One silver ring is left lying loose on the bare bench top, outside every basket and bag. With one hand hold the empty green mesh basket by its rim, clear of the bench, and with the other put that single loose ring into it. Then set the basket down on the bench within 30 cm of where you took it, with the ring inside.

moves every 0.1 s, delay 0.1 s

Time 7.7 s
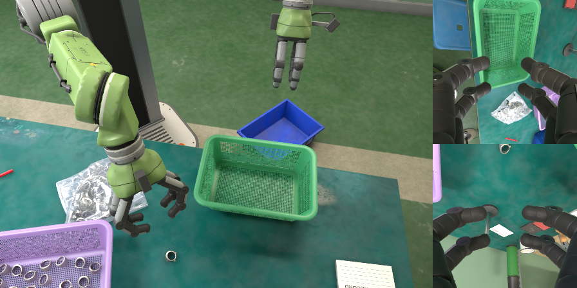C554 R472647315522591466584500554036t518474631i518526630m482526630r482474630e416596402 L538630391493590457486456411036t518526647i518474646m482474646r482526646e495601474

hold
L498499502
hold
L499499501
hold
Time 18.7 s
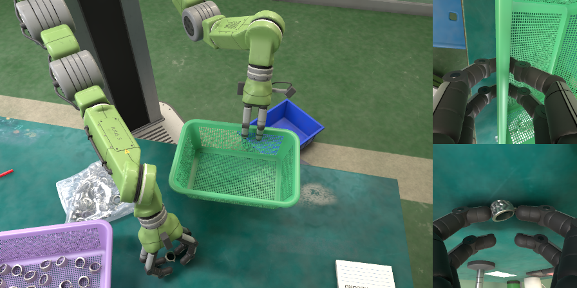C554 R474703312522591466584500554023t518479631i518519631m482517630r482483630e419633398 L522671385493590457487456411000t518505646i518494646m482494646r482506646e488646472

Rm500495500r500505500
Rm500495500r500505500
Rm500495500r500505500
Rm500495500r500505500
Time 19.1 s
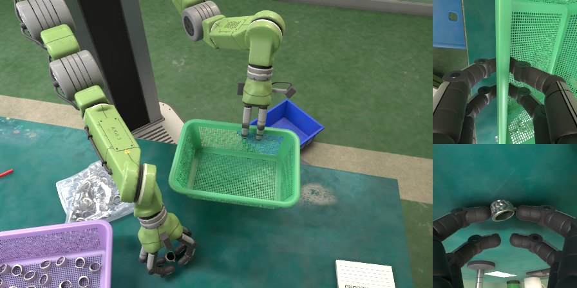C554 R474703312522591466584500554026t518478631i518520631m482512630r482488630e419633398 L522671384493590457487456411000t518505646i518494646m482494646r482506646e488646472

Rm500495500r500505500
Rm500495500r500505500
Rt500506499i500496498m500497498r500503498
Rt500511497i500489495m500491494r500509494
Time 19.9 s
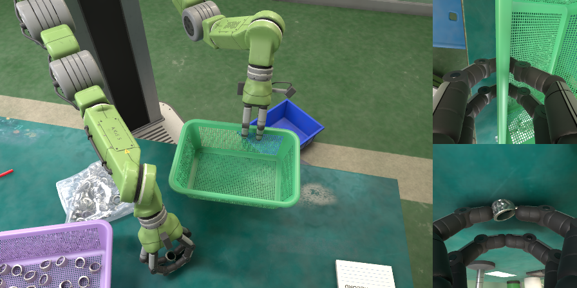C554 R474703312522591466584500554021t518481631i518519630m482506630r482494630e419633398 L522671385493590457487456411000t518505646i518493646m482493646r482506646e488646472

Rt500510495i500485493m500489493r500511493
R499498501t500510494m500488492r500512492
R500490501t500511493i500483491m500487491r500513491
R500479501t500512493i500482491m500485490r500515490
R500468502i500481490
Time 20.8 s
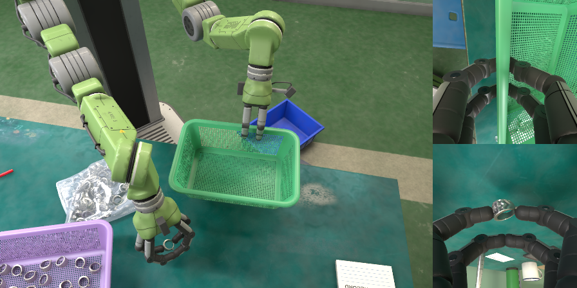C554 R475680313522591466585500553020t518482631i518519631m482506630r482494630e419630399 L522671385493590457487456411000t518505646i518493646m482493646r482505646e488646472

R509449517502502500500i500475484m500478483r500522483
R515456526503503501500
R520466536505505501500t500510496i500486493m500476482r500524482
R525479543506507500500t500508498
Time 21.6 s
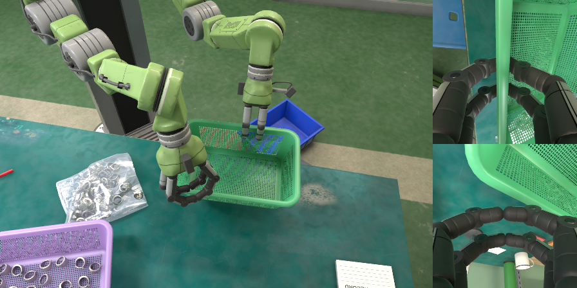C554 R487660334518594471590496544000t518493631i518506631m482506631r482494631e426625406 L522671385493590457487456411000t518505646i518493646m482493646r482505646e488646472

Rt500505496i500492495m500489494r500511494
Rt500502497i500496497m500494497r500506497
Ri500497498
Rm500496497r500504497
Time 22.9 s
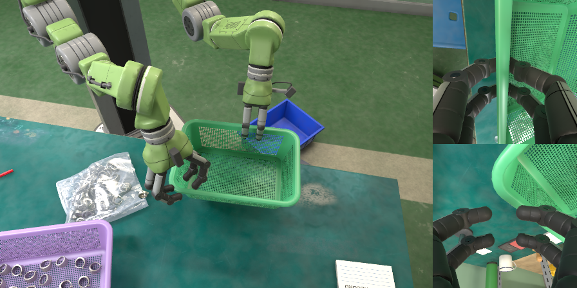C554 R480659338525594476575496566027t518478631i518522631m482522631r482477631e419630409 L522671385493590457487456411000t518505646i518493646m482493646r482505646e488646472

R481499513500482500500
R482499512499482501500
R482499512499482501500m500499500r500501500
R481499512500481500500
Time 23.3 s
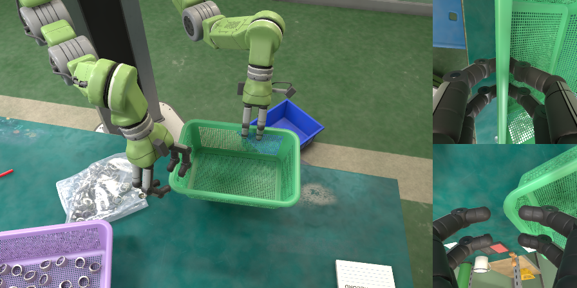C554 R472659343530594483555498583028t518478631i518522631m482523631r482477631e413633412 L522671385493590457487456411000t518505646i518493646m482493646r482505646e488646472

R481499512500481500500
R482499512500482501500
R482499513500482501500
R482500512499481501500
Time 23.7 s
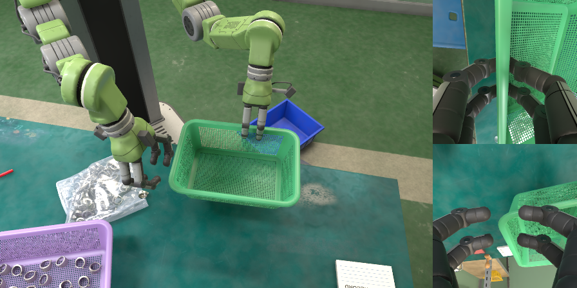C554 R464659349534594491530498595028t518478631i518522631m482522631r482478631e407634414 L522671384493590457487456411000t518505646i518493646m482493646r482505646e488646472

R482501512499481500500
R482507512500482500500
R483519512500483501500
R484530510500485501500
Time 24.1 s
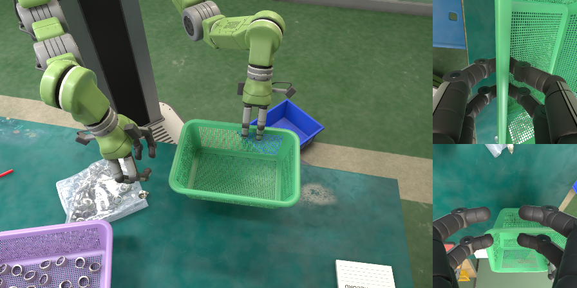C554 R457663354535594499503500600028t518478631i518522631m482522631r482478631e402635417 L522671385493590457487456411000t518505646i518493646m482493646r482505646e488645471

R488538508500488500500
R491543506500491500500
R494544505499493500500
R495540504499495500500
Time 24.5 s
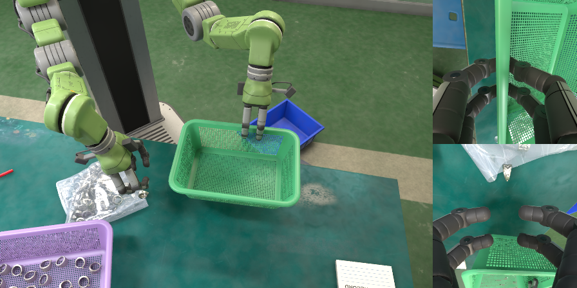C554 R453681356534594504488500599028t518478631i518522631m482522631r482478631e399643420 L522671384493590457487456411000t518505646i518493646m482493646r482505646e488645471

R496531503499497500500
R497520503500498500500
R499509502
hold
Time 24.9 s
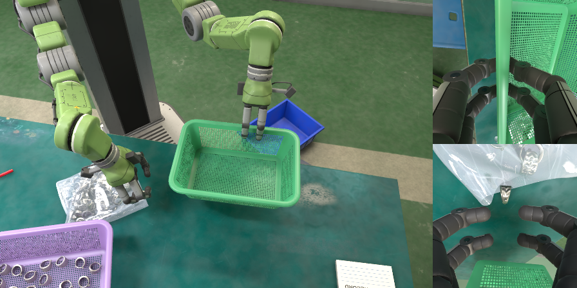C554 R452691357534594506484500599028t518478631i518522631m482522631r482478631e397647422 L522671384493590457487456411000t518505646i518493646m482493646r482505646e488645471

hold
hold
R504504502500499500500
R508510503500497500500 Lm500531480
R509514504499496500500
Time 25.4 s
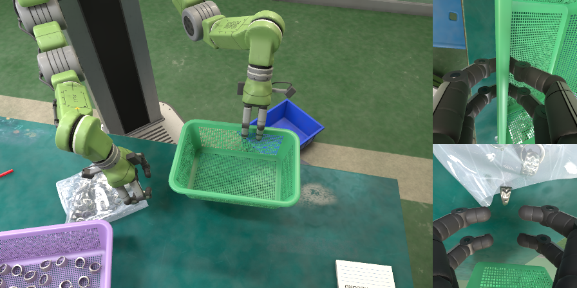C554 R453692357534594506483500599028t518478631i518522631m482522631r482478631e398648422 L522671385493590457487456411000t518505646i518493646m482493646r482505646e488646471

R507514503
R503513502500499500500
R501512501
R500510501
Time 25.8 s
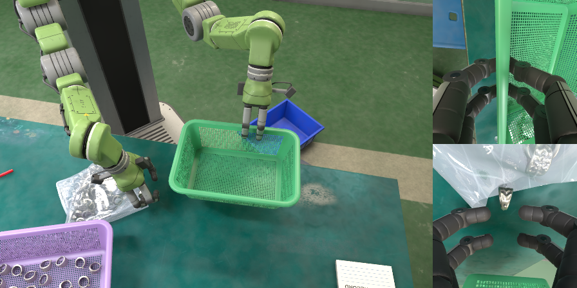C554 R456699358533594507480500598028t518478631i518522631m482522631r482478631e399650422 L522671384493590457487456411000t518505646i518493646m482493646r482505646e488645471

R499508501
R499505501
hold
hold
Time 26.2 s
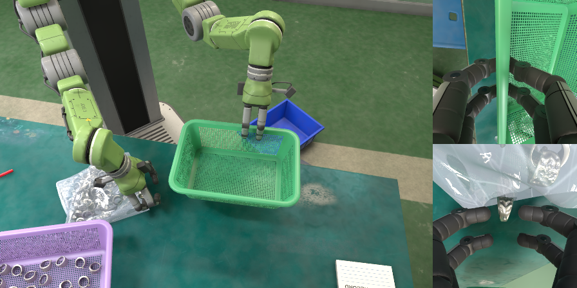C554 R456702358533594507480500598028t518478631i518522631m482522631r482478631e399650422 L522671384493590457487456411000t518505646i518493646m482493646r482505646e488646471

hold
hold
Rt501503500i500497500m500497500r500503500
Rt501505500i500495500m500495500r500505500
Ri500495500m500495500r500505500
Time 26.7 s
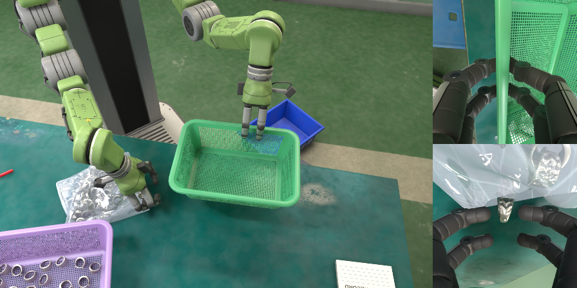C554 R456702358533594507480500598026t518479631i518521631m482521631r482479631e399650422 L522671384493590457487456411000t518505646i518493646m482493646r482505646e488645471

Rt500504500i500495500m500495500r500505500
Ri500495500m500495500r500505500
Rt500503500i500495500m500495500r500505500
Rt500503500i500495500m500495500r500505500
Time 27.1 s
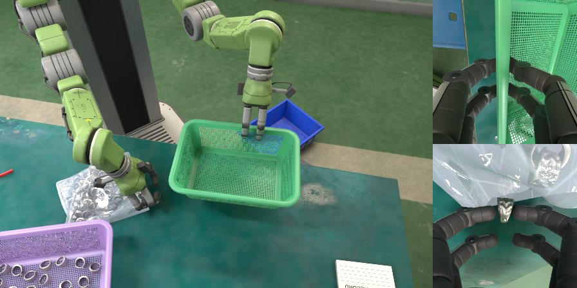C554 R456702358533594507480500598014t519484631i518514631m482514631r482486631e399650422 L522671384493590457487456411000t518505646i518493646m482493646r482505646e488645471

Rt500504500i500495500m500495500r500505500
Rt500504499i500495500m500495500r500505500
Rt500504499i500495500m500495500r500505500
Rt500504500i500495500m500495500r500505500
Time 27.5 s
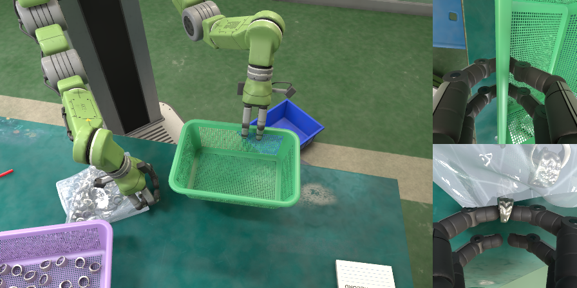C554 R456702358533594507480500598005t519489631i518509631m482509631r482491631e399650422 L522671384493590457487456411000t518505646i518493646m482493646r482505646e488645471

Rt500504500i500495500m500495500r500505500
Rt500504500i500495500m500495500r500505500
Rt500505499i500494499m500494499r500506499
Rt500505500
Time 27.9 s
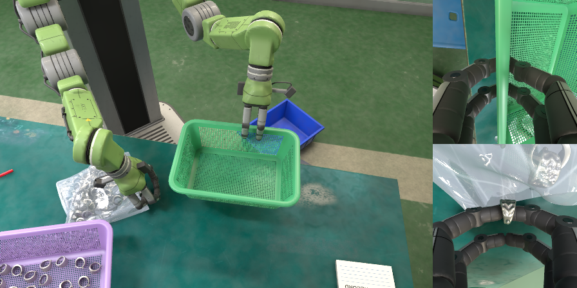C554 R456702358533594507480500598000t519492631i518505632m482506632r482494632e399650422 L522671384493590457487456411000t518505646i518493646m482493646r482505646e488645471

Rt500505499m500494498r500506498
Rt500506499
Rt500502498i500496497m500496497r500504497
Rt500508494i500487492m500487491r500514491
Rt500513489i500478484m500478483r500522483
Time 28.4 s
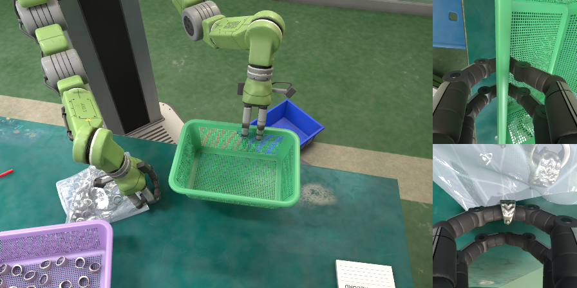C554 R456702358533594507480500598000t519494632i518506633m482506633r482494633e399650422 L522671385493590457487456411000t518505646i518493646m482493646r482505646e488646471

Rt500517486i500474478m500473478r500527478
Rm500474478r500526478
Ri500475479
Rm500475479r500525479
Rt499516488
hold
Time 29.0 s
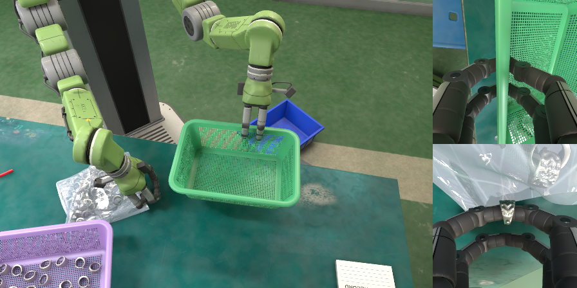C554 R456702358533594507480500598000t519495631i518504631m482505632r482495632e399650422 L522671384493590457487456411000t518505646i518493646m482493646r482505646e488645471

hold
hold
hold
R500494501
R500488501
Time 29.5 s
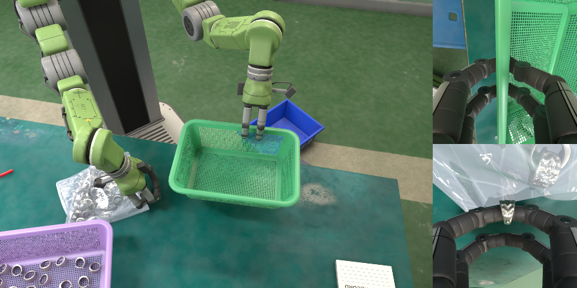C554 R456701358533594507480500598000t518495631i518504631m482505631r482495632e399650422 L522671384493590457487456411000t518505646i518493646m482493646r482505646e488646471

R500481501
R500477501t500513491i500479485m500479485r500521485
R499477501t500509494i500485490m500484490r500516490
R499479501t500508495i500486491m500486491r500514491e502489497 Le501501499
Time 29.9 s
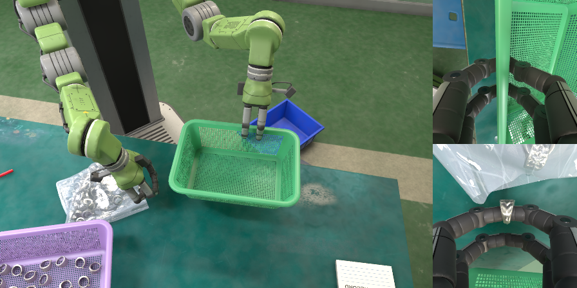C554 R456693358534594507480500598000t518495631i518504632m482505632r482495632e399648422 L522671385493590457487456411000t518505646i518493646m482493646r482505646e488645471

R499487501t500505497i500494495m500493495r500507495
hold
R500500501i500492495r500508494
Rt500507496i500489493m500489493r500511493
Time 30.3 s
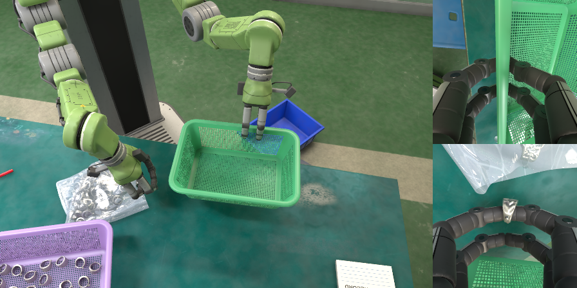C554 R456689358533594507480500598000t518495631i518506632m482505631r482494632e399646421 L522671384493590457487456411000t518505646i518493646m482493646r482505646e488646471

Rt500508495r500512492
Rm500489493
R501495501500502500500t500507496r500511493
R503489501500505501500
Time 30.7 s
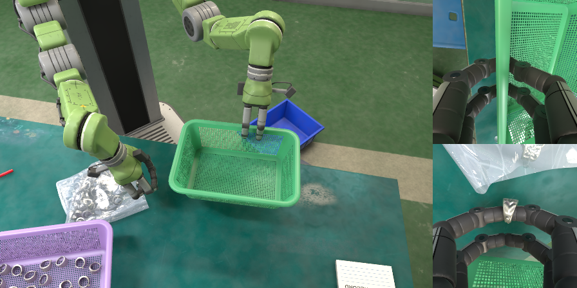C554 R456689358534594507481500598000t518495631i518506632m482505631r482495631e400645421 L522671384493590457487456411000t518505646i518493646m482493646r482505646e488646471

R505481501501509502500
R508473501501514502500
R510467502501517502500
R511465502502518502500t501507495i500488492r500512492
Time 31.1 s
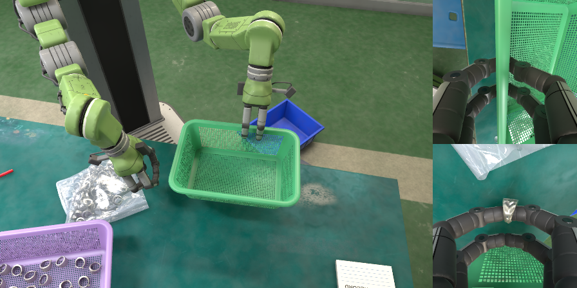C554 R459678358532595502500498600000t518495631i518506632m482505631r482495631e402642421 L522671384493590457487456411000t518505646i518493646m482493646r482505646e488646471

R511465502503518502500t501509494i500486491m500487491r500514491
R512465501502518502500t500510493i500484489m500485490r500516489
R513469501502518502500t500511492i500482487m500483488r500518487
R516473501502519502500t500512491i500481486m500481487r500519486 Lt500474483m500531481r500467476
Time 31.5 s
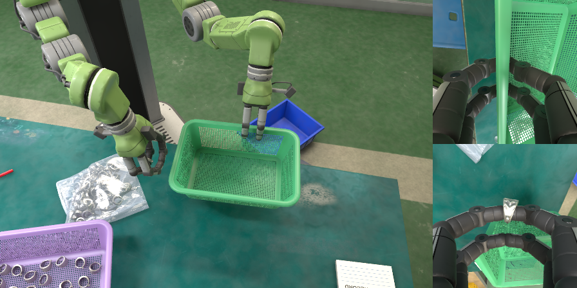C554 R465664358529596496527495596000t519495631i518505631m482505631r482495631e407636419 L522671384493590457487456411000t518505646i518493646m482493646r482505646e488646471

R519480502502519502500t500513490i500479484m500479485r500521484
R523487502502518502500t500514490
R525492501502518502500t500512492i500480486m500481487r500519486
R527496501502518502500t500509494i500485490m500486491r500514490
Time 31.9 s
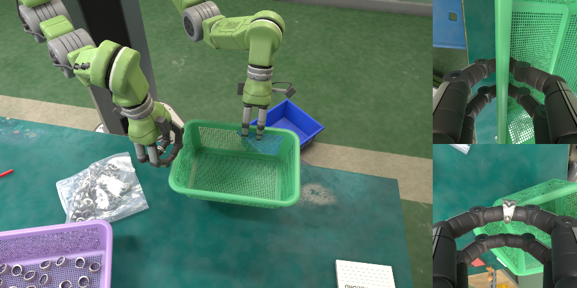C554 R474658358524597492553494584000t519496630i518505631m482505631r482495631e415631417 L522671385493590457487456411000t518505646i518493646m482493646r482505645e488646471

R529499502502518502500t500506496i500489493m500490494r500510493
R530499502501518502500t500507496i500488493m500489493r500512493
R529499501501518502500t500509494i500485490m500486491r500515490
R529499501502519502500t500511493i500482488m500483489r500517488
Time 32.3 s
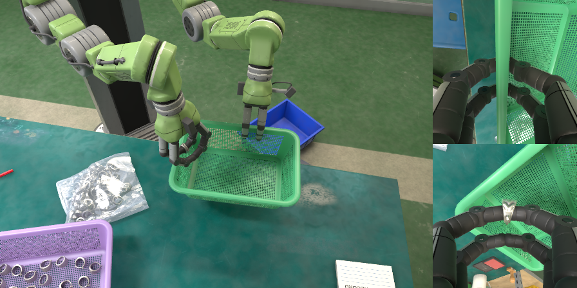C554 R487658358517598489574494567000t519495631i518506631m482505631r482495631e425627415 L522671385493590457487456411000t518505646i518493646m482493646r482505645e488646471

R529499501502519502500t499512492i500481487m500482488r500519487
R529498501501518501500t499512491i500480485m500481486r500520486
R528501502501518501500t500513491i500479485m500480486r500521485
R528506502502518501500
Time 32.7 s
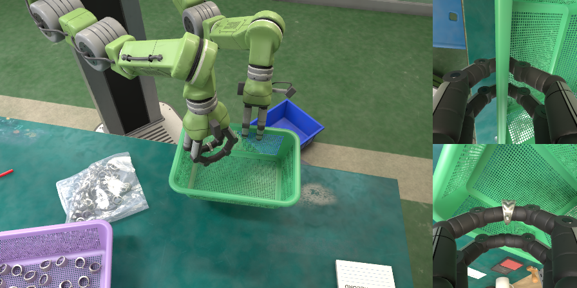C554 R500658359511599488590495543000t518496630i518505631m482505631r482495631e436620412 L522671385493590457487456411000t518505646i518493646m482493646r482505645e488646471

R522518501501515501500r500520485
R513532501500508500500t500512491i500480485m500481486r500520486
R504542500500503500500
R499544500500501499500
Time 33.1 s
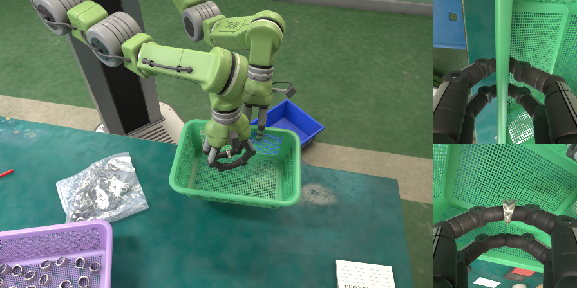C554 R507671359507599488596497529000t519496630i518505631m482505631r482495631e441620412 L522671385493590457487456411000t518505646i518493646m482493646r482505645e488646471

R497539501t500513491m500480486r500520485
R497530501
R498520500
R499514500t500510493i500484489m500484490r500516489
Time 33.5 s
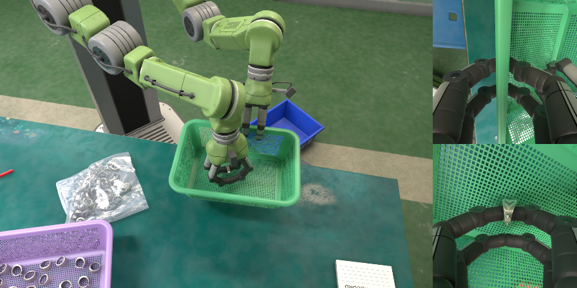C554 R507684358507599489596496529000t519496630i518505631m482505631r482495631e440625413 L522671385493590457487456411000t518505646i518493646m482493646r482505645e488646471

R499509501t500507496i500488493m500489494r500512493
R498504501t500506496i500489493m500490494r500510493
Rt500507495i500487492m500488493r500512492
Rt500509494i500485490m500486491r500514490
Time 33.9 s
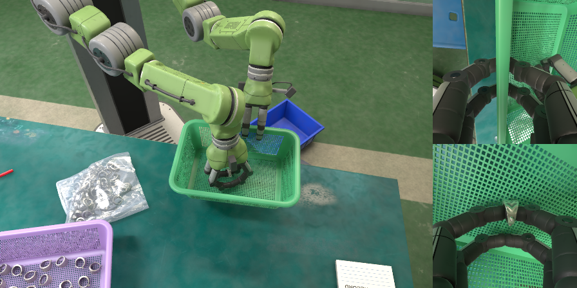C554 R507687358508599488596496529000t519495631i518506632m482505631r482494631e440626413 L522671385493590457487456411000t518505646i518493646m482493646r482505645e488646471

Rt500511493i500483488m500484489r500517488
Rt500512492i500481487m500482488r500519487
Rt499512491i500480485m500481486r500520486
R497499501t499510492i500482487m500484488r500517488
Rt500506495i500488491m500489492r500512492
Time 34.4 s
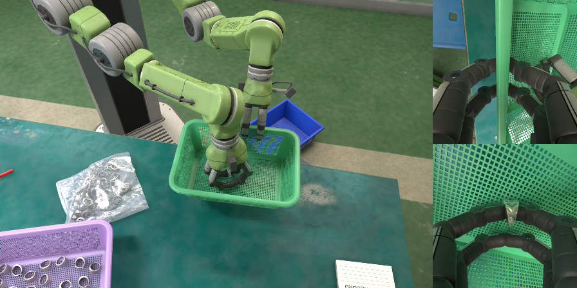C554 R507687358508599488596496529000t518496630i518506631m482505631r482495631e440626413 L522671385493590457487456411000t518505646i518493646m482493646r482505645e488646471

Rt500503496i500492494m500493494r500508494
Rt500500499i500497498m500498498r500503498
Rt500500499i500498498m500498498r500502498
Rt500500499i500499498m500498498r500501498
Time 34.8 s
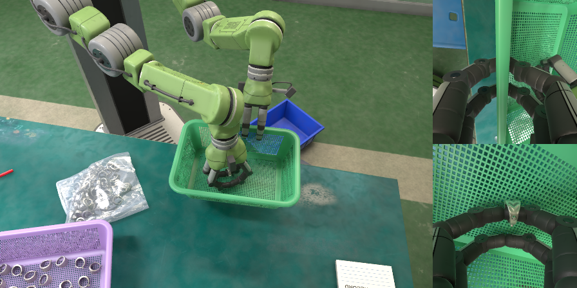C554 R507687358508599488596496529000t518493630i518506631m482506630r482494631e440626413 L522671385493590457487456411000t518505646i518493646m482493646r482505645e488646471

Rt500495500i500505499m500504499r500495499
Rt500485502i500516501m500516501r500484501
Rt500478502i500522501m500523501r500478501
Rt500483500
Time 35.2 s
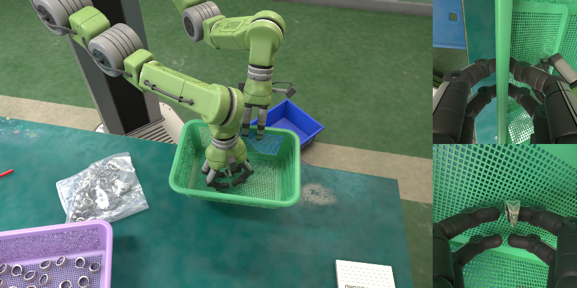C554 R507687358508599488595496529023t518480632i518519631m482519631r482481631e440626413 L522671385493590457487456411000t518505646i518493646m482493646r482505645e488646471

Rm500510500
Rt500498499
Ri500501500r500500499
Rt500501500
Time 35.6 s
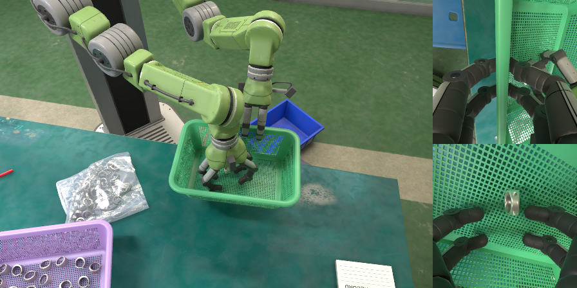C554 R507687358508599488595496529041t518471631i518529631m482529631r482471631e440626413 L522671385493590457487456411000t518505646i518493646m482493646r482505645e488646471

Ri500499500m500499500
Rt500501500
R499497501
R499490501t500501500i500499499m500499500r500501500
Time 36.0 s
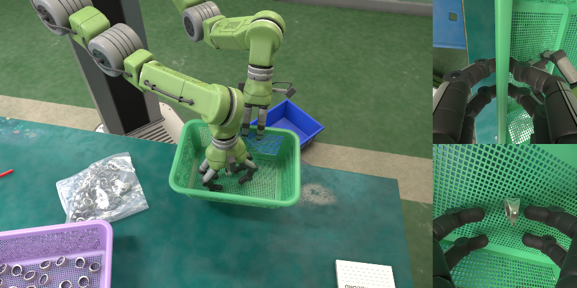C554 R507687358508599488596496529040t518472631i518528631m482528631r482472630e440626413 L522671385493590457487456411000t518505646i518493646m482493646r482505645e488646471

R498481501
R498471501i500499500
R498463501 L499499501
R498460501 L499504501
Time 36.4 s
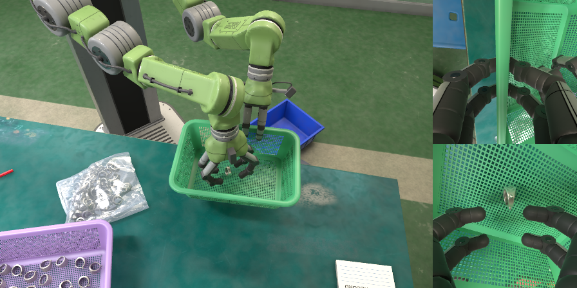C554 R507676358508599488595496529038t518473631i518527631m482527631r482473630e440623412 L522671385493590457487456411000t518505646i518493646m482493646r482505645e488646471

R497460501 L499509501
R491461502 L499513501
R483465504 L499514500
R469477507 L498516501
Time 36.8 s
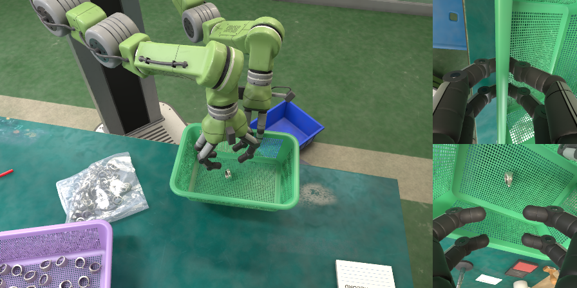C554 R504659359508599488595496529038t518473631i518527631m482527631r482473630e439619412 L522677385493590457487457411000t518505646i518493646m482493646r482505645e488648473

R456489508 L498515501
R451496510 L499514501
R451497510 L499511500
R453497509 L499509501
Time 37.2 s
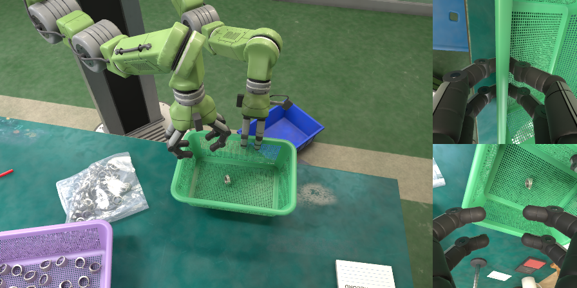C554 R484656363509599488595495530038t518473631i518527631m482527631r482473630e427627417 L522683384493590457487456411000t518505646i518493646m482493646r482505645e487650474

R457498508 L499507501
R467499507 L499506501
R477499505 L500505501
R488500503
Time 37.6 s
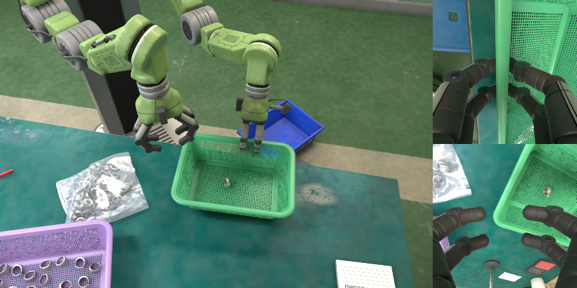C554 R470655366509599488595495530038t518473631i518527631m482527631r482473630e417629421 L522687385493590457487456411000t518505646i518493646m482493646r482505645e487651474

R495500501
hold
L499499501
hold
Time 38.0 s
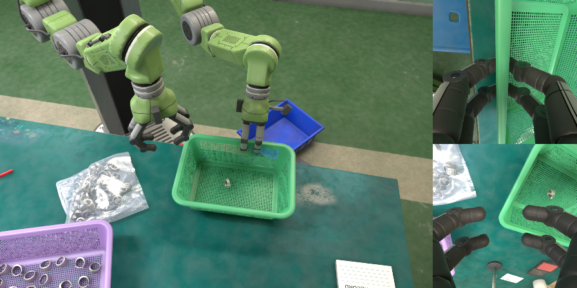C554 R469655366508599488596496529038t518473631i518527631m482527631r482473630e416629422 L522687385493590457487456411000t518505646i518493646m482493646r482505645e487651474

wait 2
L498499500
hold
L499499501
hold
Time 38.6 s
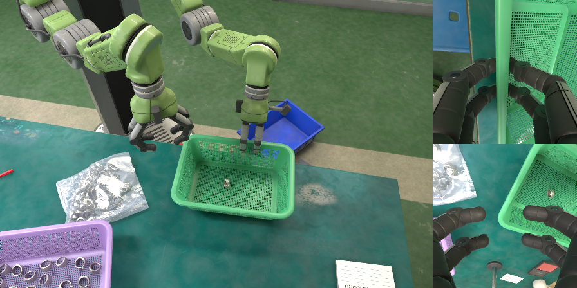C554 R469655366508599488595496529038t518473631i518527631m482527631r482473630e416629422 L522687385493590457487456411000t518505646i518493646m482493646r482505645e486652474

hold
Lt500486492i500518491m500517492r500482490
Lt499500500i500501500m500501500r500499500
Lt500501500i500499500m500499500r500501500
Lt500501500i500499500m500499500r500501500
Lt500501499i500499499m500498499r500501499
Lt500502499i500498499m500498499r500502499
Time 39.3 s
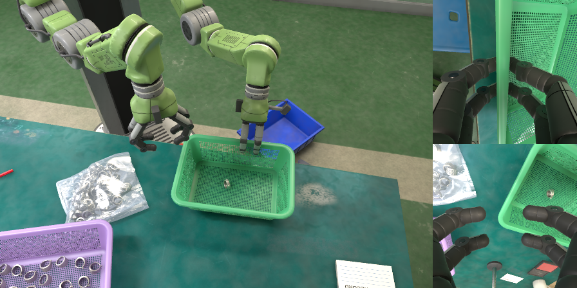C554 R469655366508599488595496529038t518473631i518527631m482527631r482473630e416629422 L522687385493590457487456411001t518508646i518491646m482491646r482508646e486652475

Lt500509500i500491500m500491500r500509500
Lt500515501i500485501m500486501r500515501
Lt500516501i500484501m500485501r500516501
hold
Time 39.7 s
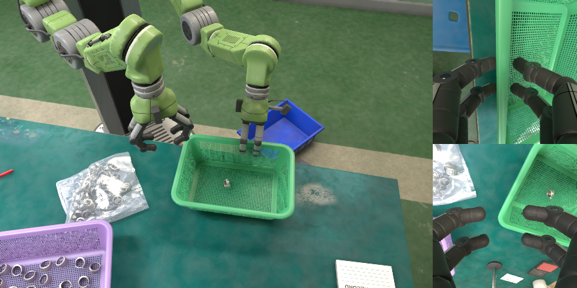C554 R469655366508599488595496529038t518473631i518527631m482527631r482473630e416629422 L522687385493590457487456411028t518522647i518478646m482479647r482521647e486652475

Li500495500r500506500
hold
Lm500499500
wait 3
L500493504
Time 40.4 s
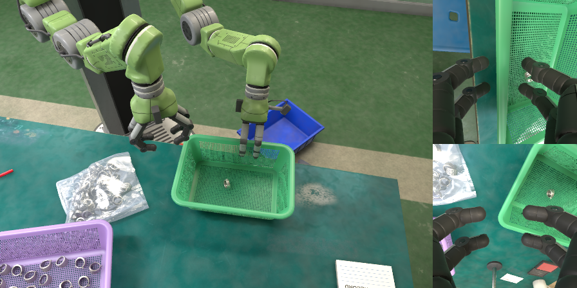C554 R469655366508599488595496529038t518473631i518527631m482527631r482473630e416629422 L522687385493590457487456411037t518527647i518473647m482473647r482527647e486652475

L500486507
L501481509
L501477510
L501474511501500500500
